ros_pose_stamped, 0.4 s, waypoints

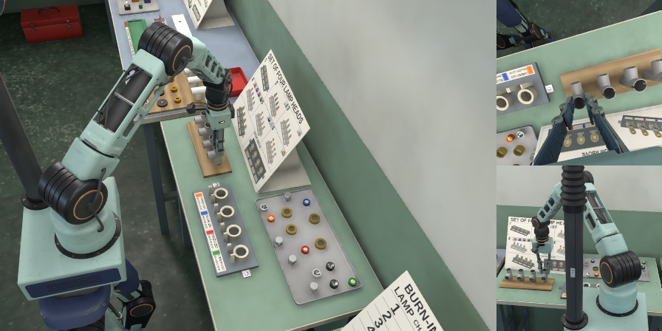R 420 379 92, 0 0 -100, -5 100 0, 25. Base. Camera 203 -697 1182, 20 65 -73, 97 -25 4
pose: {position: {x: 0.4204, y: 0.3786, z: 0.0920}, orientation: {x: 0.024, y: -1.000, z: 0.002, w: 0.001}}
gripper: {position: 0.0246}
base: {forward: 0.0000, left: 0.0000, turn_left: 0.000}

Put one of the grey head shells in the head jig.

pose: {position: {x: 0.4202, y: 0.3420, z: 0.1291}, orientation: {x: 0.031, y: -1.000, z: 0.002, w: 0.001}}
gripper: {position: 0.0158}
